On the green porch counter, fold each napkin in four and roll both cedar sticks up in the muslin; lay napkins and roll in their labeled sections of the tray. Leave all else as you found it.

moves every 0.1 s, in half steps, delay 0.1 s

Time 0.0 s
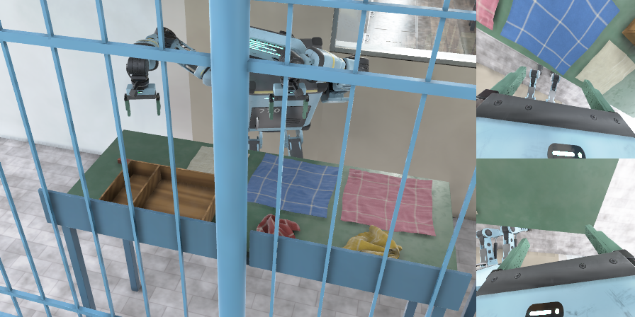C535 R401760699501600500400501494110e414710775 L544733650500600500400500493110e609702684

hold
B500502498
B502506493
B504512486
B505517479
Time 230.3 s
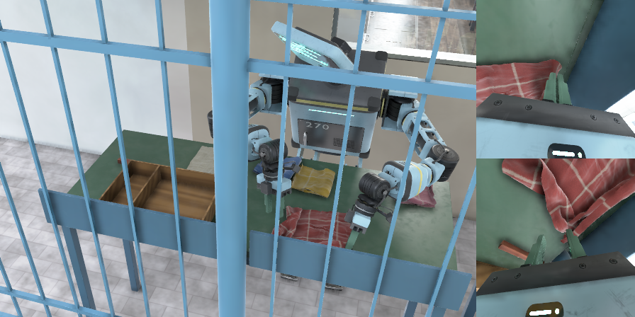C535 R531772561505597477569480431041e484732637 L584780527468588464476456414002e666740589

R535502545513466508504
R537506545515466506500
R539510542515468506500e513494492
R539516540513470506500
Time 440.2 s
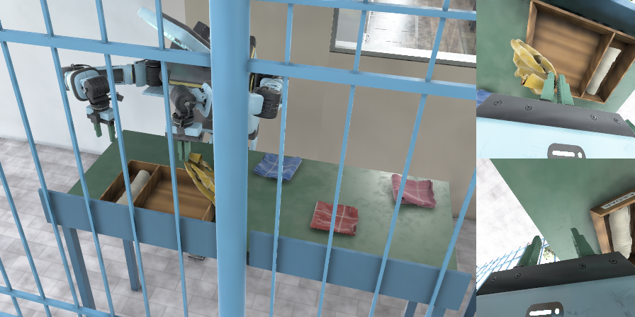C535 R373758652501600500587499450058e330725713 L453738589497600491402499522008e522706628

L445512509502498502500e445498511
L447514510504498501500
L449518510507498503500
L451526512507498503500
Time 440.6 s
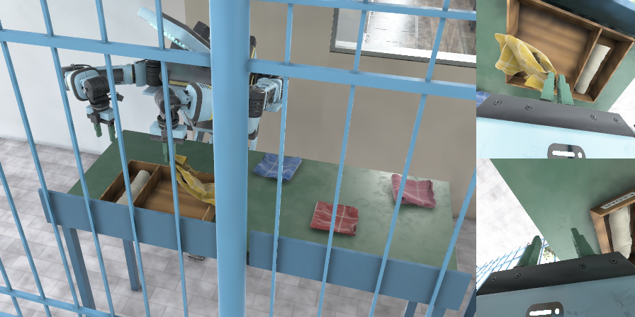C535 R373758652501600500587499450058e330725713 L441741591496600494402498521008e509706631

L455530511505498503500
L459528510505500505500
L475518506
hold
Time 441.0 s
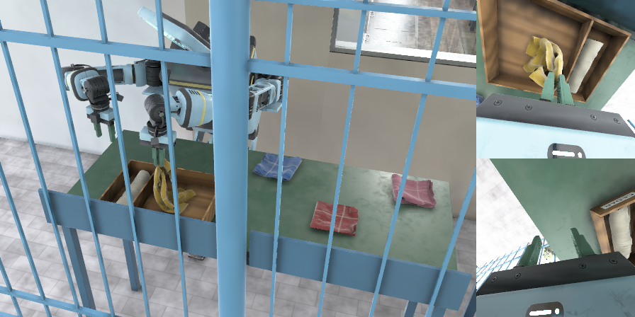C535 R373758652501600500587499450058e330725713 L432747593494600499402494520008e500710632

L500500500
hold
hold
hold
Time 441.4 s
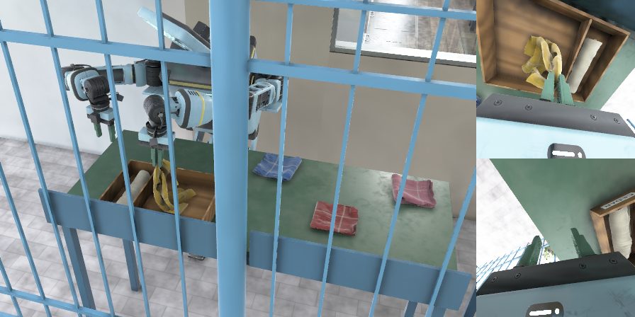C535 R373758652501600500587499450058e330725713 L431747593493600498402494520008e499711633

hold
hold
hold
hold
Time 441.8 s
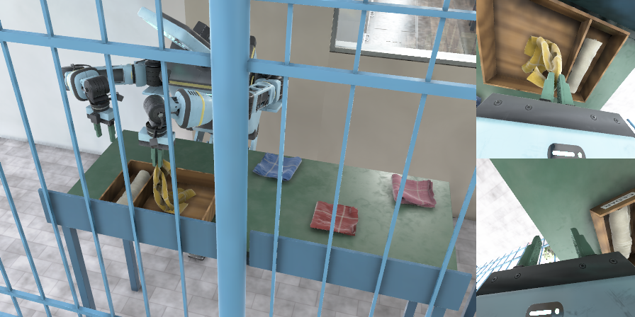C535 R373758652501600500587499450058e330725713 L431747593493600498402494520008e499711633

hold
hold
hold
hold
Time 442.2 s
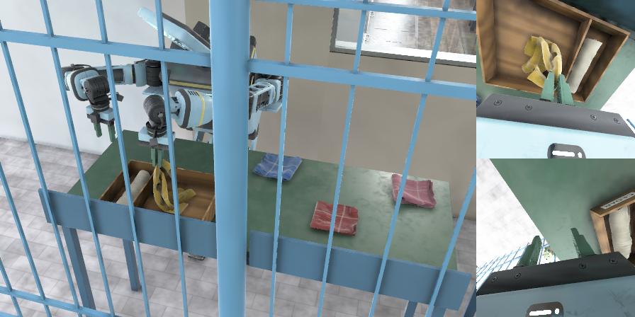C535 R373758652501600500587499450058e330725713 L431747593493600498402494520008e499711633

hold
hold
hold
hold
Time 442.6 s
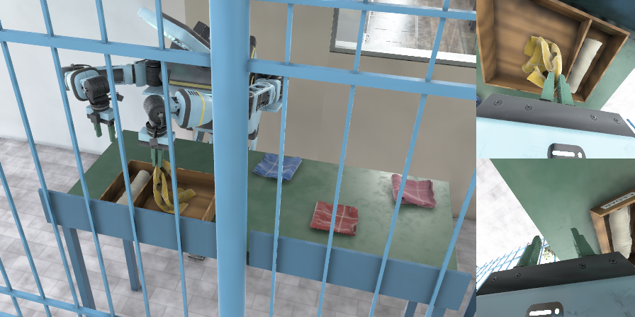C535 R373758652501600500587499450058e330725713 L431747593493600498402494520008e499711633

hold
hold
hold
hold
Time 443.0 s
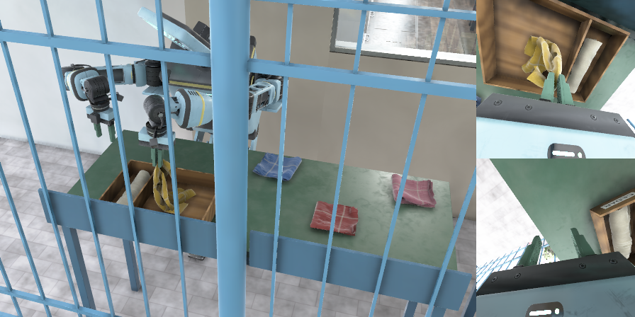C535 R373758652501600500587499450058e330725713 L431747593493600498402494520008e499711633

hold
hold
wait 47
L506482497498500500500
L509464494494500501500
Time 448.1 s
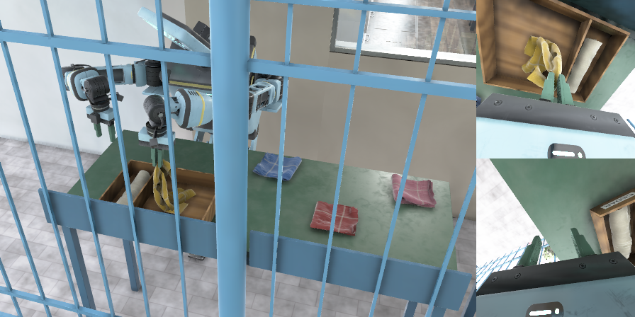C535 R373758652501600500587499450058e330725713 L431747593493600498402494520008e499711633

L513456494492500501500
L515458494492502501500
L517460493492502503500
L521462491492502503500e524474498
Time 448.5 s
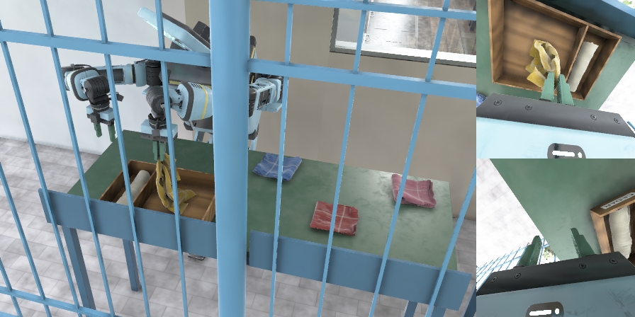C535 R373758652501600500587499450058e330725713 L434739592493600493402494521008e501707633

L526464488492502501500
L530462487492500499500
L536464484493500497500
L542464481493500497500
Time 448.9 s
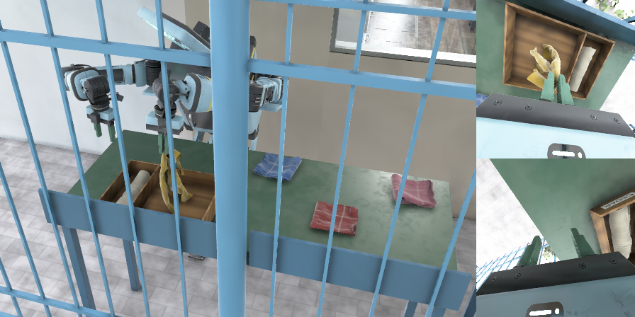C535 R373758652501600500587499450058e330725713 L439730590491599487403494522008e507702633

L547466476492500499500
L553466474492500499500
L556470473492500499500
L556476473492502499500e546486497
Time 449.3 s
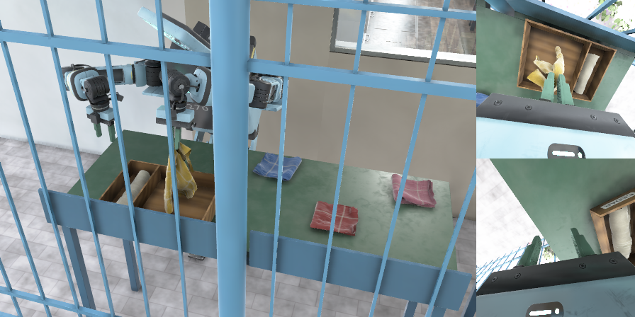C535 R373758652501600500587499450058e330725713 L449723585493598482403497522008e514698632

L558482473492502499500e550486498
L558486473494500499500
L558490473496502501500
L560492470496502501500
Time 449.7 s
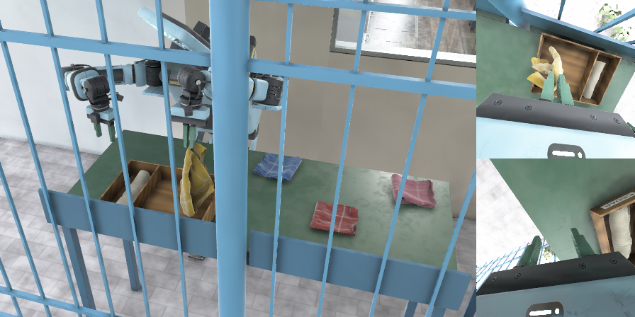C535 R373758652501600500587499450058e330725713 L462719579493597476403499523008e524696632

L562492470
L562492470496502501500
L562494470
L560496470496502499500
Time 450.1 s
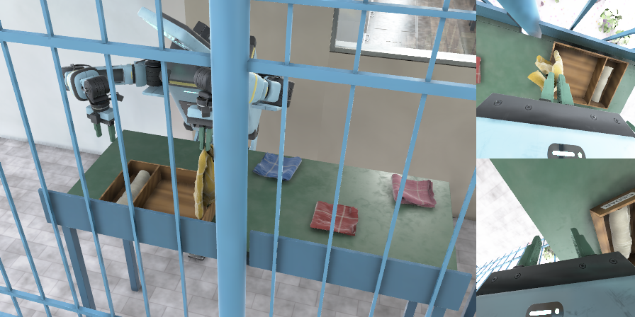C535 R373758652501600500587499450058e330725713 L475717573492596474403499525008e534697631

L558496471
L556496473496500501500e535500505
L555498475e535500507
L553500477498502500500
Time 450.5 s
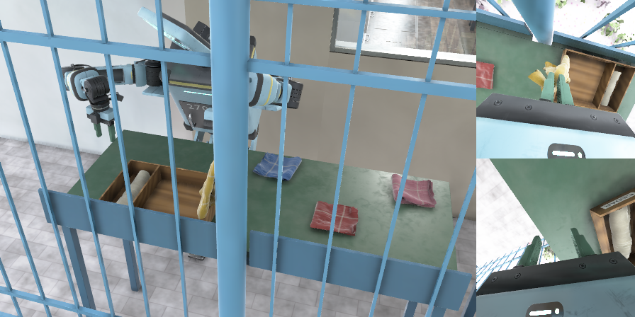C535 R373758652501600500587499450058e330725713 L488716567492596472403500526008e541698631

L551500478
L550502480
L546502483
L544502481
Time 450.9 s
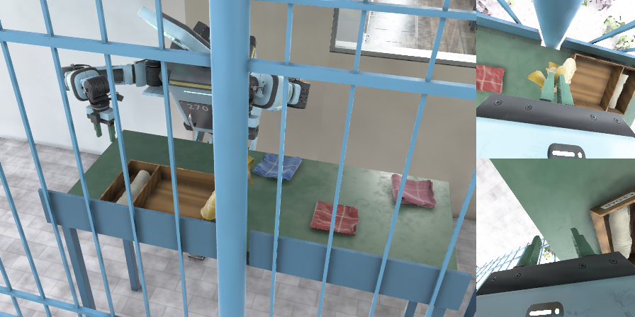C535 R373758652501600500587499450058e330725713 L499716563491595471404499527008e547699632

L542502481
L540504484
L540506486
L536504486
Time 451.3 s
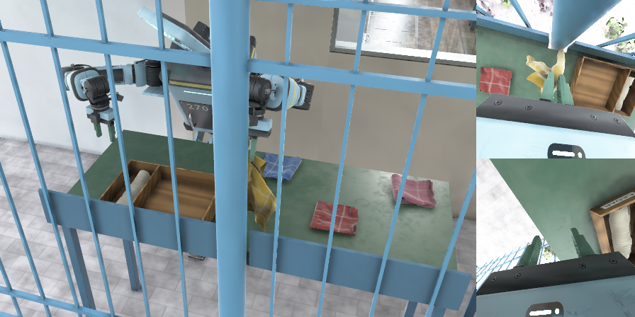C535 R373758652501600500587499450058e330725713 L508717559491595471404499527008e550700632

L523502490
hold
hold
hold
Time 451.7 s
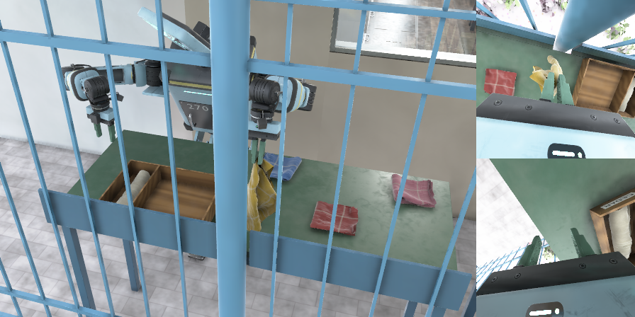C535 R373758652501600500587499450058e330725713 L514717557491595471404499527008e552701632

hold
hold
hold
hold
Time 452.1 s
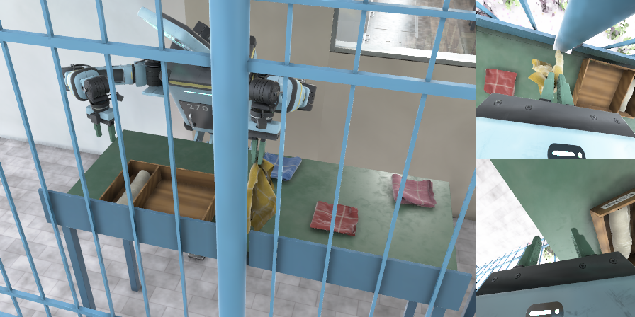C535 R373758652501600500587499450058e330725713 L514717557491595471404499527008e552701632

hold
hold
hold
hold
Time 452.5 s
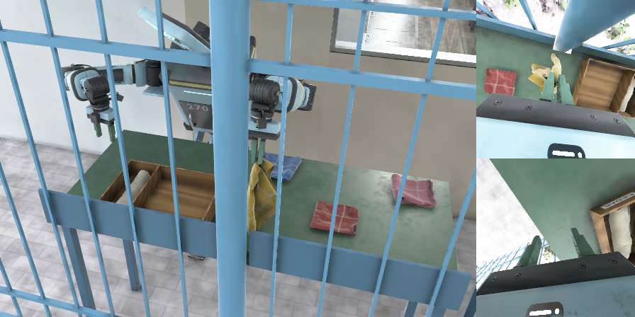C535 R373758652501600500587499450058e330725713 L513717557491595471404500527008e552701632

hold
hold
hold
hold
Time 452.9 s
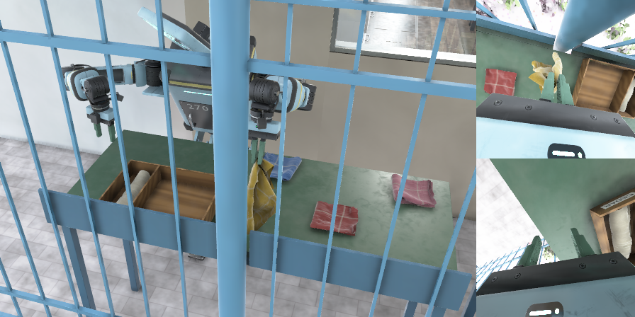C535 R373758652501600500587499450058e330725713 L513717557491595471404500527008e552701632

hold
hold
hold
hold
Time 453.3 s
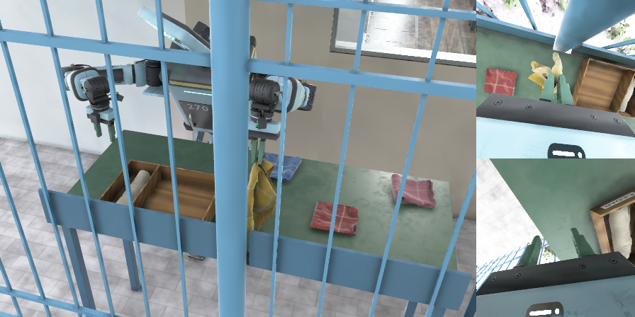C535 R373758652501600500587499450058e330725713 L513717557491595471404500527008e552701632

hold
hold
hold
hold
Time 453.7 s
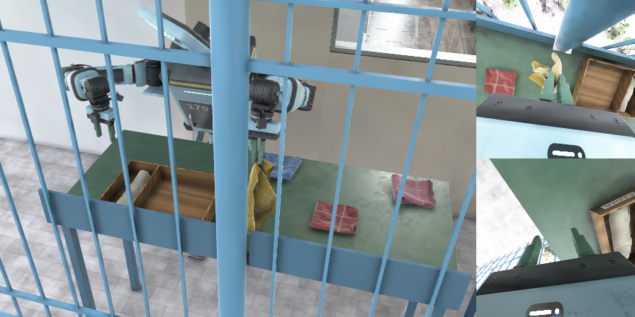C535 R373758652501600500587499450058e330725713 L513717557491595471404500527008e552701632

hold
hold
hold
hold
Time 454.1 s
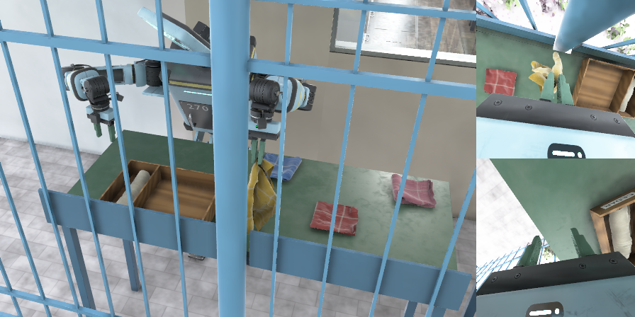C535 R373758652501600500587499450058e330725713 L513717557491595471404500527008e552701632

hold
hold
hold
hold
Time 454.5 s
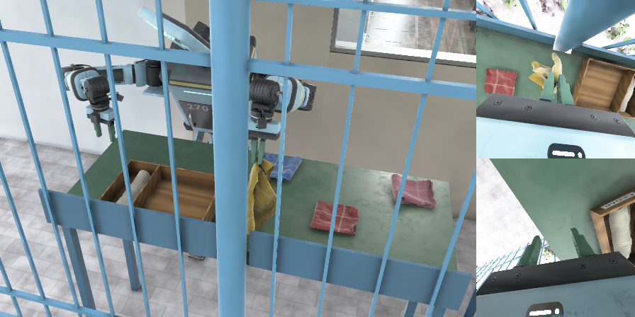C535 R373758652501600500587499450058e330725713 L513717557491595471404500527008e552701632

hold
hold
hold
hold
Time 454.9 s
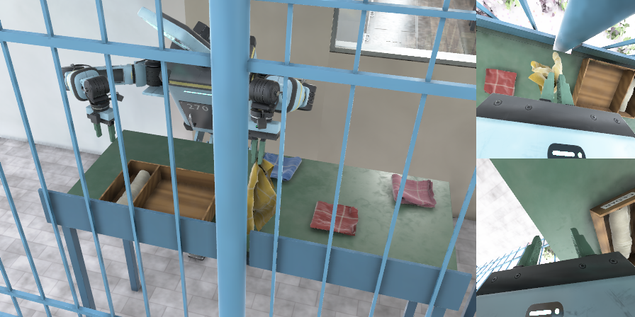C535 R373758652501600500587499450058e330725713 L513717557491595471404500527008e552701632

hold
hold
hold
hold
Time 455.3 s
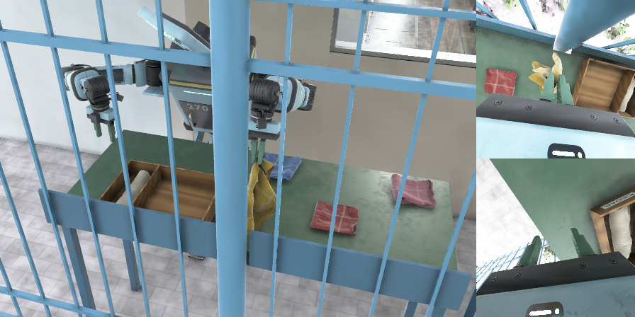C535 R373758652501600500587499450058e330725713 L513717557491595471404500527008e552701632

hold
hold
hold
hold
L518500497
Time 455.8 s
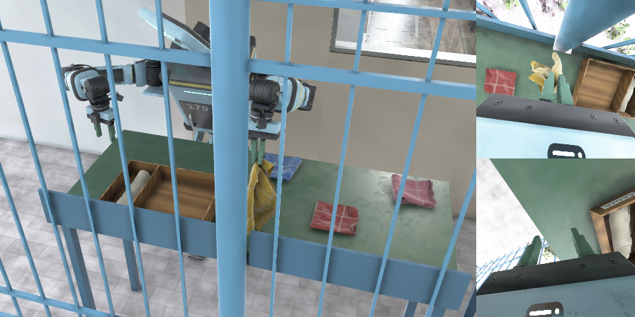C535 R373758652501600500587499450058e330725713 L513717557491595471404500527008e552701632

L534500497502500500500e513496504
L542502495e517496507
L540500496
L542502495502500500500
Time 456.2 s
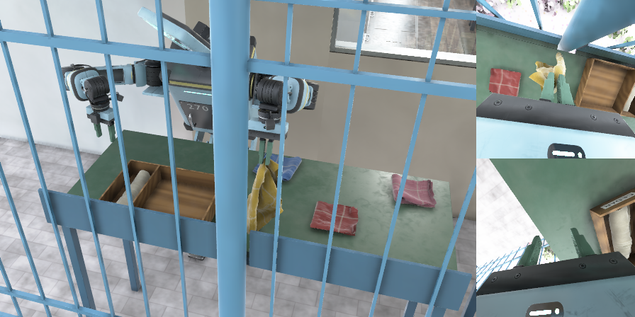C535 R373758652501600500587499450058e330725713 L520718556492596472404499527008e554701633

L542500495
L542502495
L542504495502500498500
L544504495
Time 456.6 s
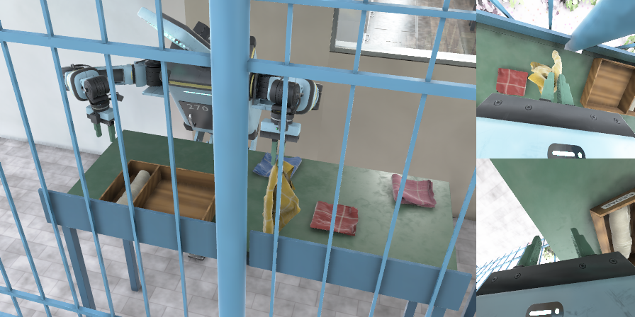C535 R373758652501600500587499450058e330725713 L529718555492596473404499527008e557701634

L544506495502498500500
L550510494504498499500
L554516496
L552522496504500499500
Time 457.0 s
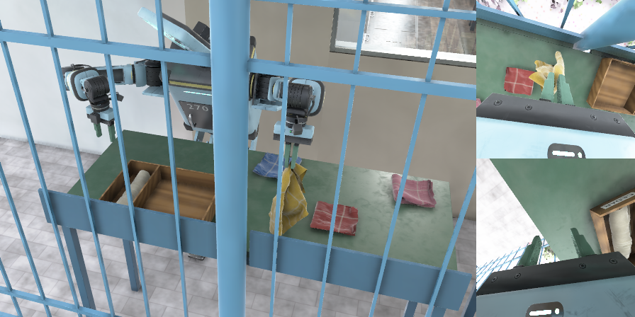C535 R373758652501600500587499450058e330725713 L540720554493596475403499526008e560702635

L544530499504500499500
L525536502506500497500
L501540508508500497500e514512502
L480546513508500497500
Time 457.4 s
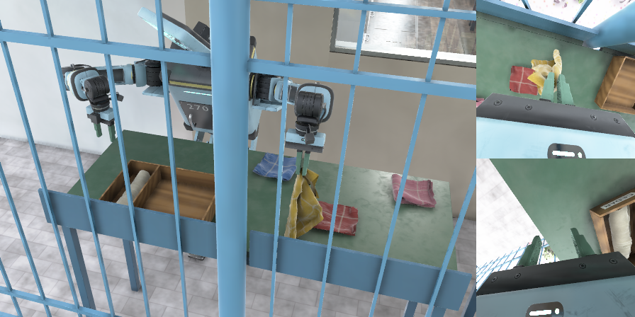C535 R373758652501600500587499450058e330725713 L547726555494597478403500526008e563705635

L466550515508500499500
L460552516508500499500
L460548516506500497500
L460544516505500495500
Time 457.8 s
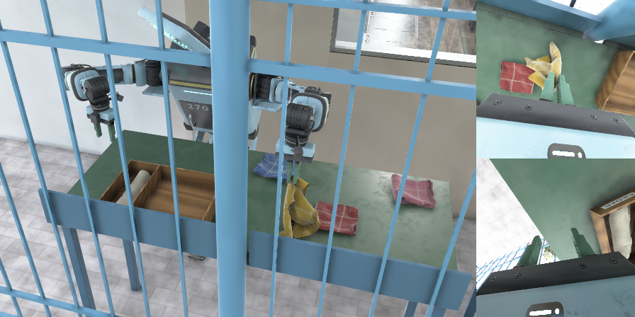C535 R373758652501600500587499450058e330725713 L540737558496599484403500526008e566710635

L458542517505500495500
L454542515503500495500
L454542515503500495500
L454542517503500495500e491510493
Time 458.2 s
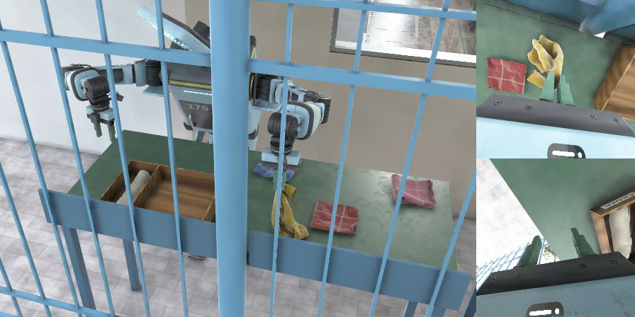C535 R373758652501600500587499450058e330725713 L531746561500599486403503526008e566714634

L456540515504500497500e489506494
L456538515504500497500
L457538513503500495500
L457540513503500495500
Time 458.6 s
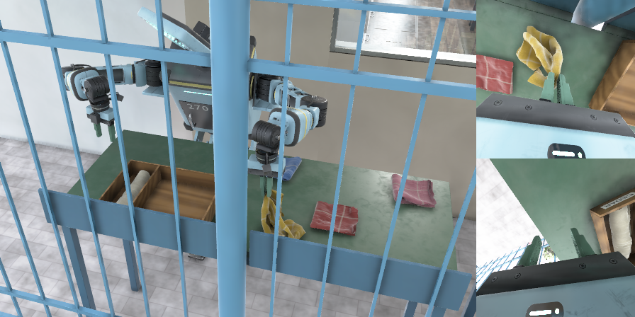C535 R373758652501600500587499450058e330725713 L521755564503599489404505526008e564716632

L459538512
L459536512502500498500
L459534512503500495500
L461532512
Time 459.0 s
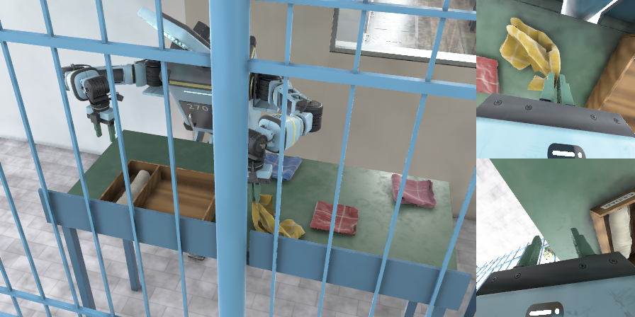C535 R373758652501600500587499450058e330725713 L512763567505599491404508526008e559719630

L463534510502500498500
L465532510502500498500
L465532510504500497500
L469530509
